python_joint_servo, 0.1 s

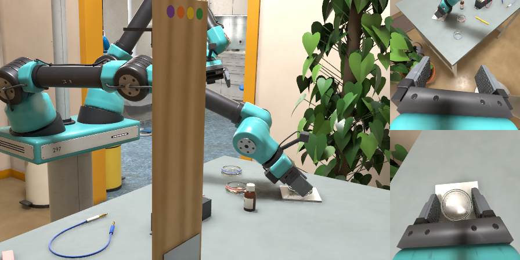R joints -14 85 34 4 21 148, 939 47 30, 62 44 -66, 58 -81 0, 64. L joints 19 13 127 84 31 28, 482 277 241, 65 -54 -54, -71 -68 -18, 94. Camera 1383 -1017 420, -59 78 -22, 79 61 2
right.servo_j([-0.248, 1.486, 0.589, 0.075, 0.370, 2.583])
right.gripper.move(0.064)
left.servo_j([0.335, 0.226, 2.212, 1.460, 0.547, 0.495])
left.gripper.move(0.094)

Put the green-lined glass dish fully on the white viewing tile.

right.servo_j([-0.248, 1.487, 0.587, 0.076, 0.371, 2.582])
right.gripper.move(0.059)
